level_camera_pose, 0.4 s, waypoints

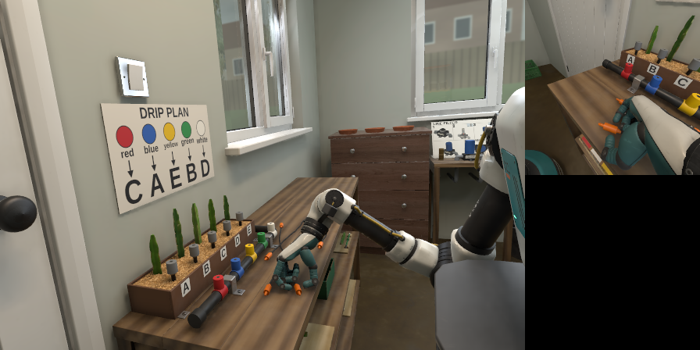R 51 408 674, 4 87 -48, -100 0 -8, 14, tips 17 27 106, 17 67 108, 6 44 74, -10 40 67, -21 39 59. Base. Camera 409, -1 18 98, 100 8 0
R513602418504587452400500492014t500500500i500500500m500500500r500500500l500500500 B500500500

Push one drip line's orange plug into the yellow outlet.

R513604419504587452400500492014i499499500m500500501
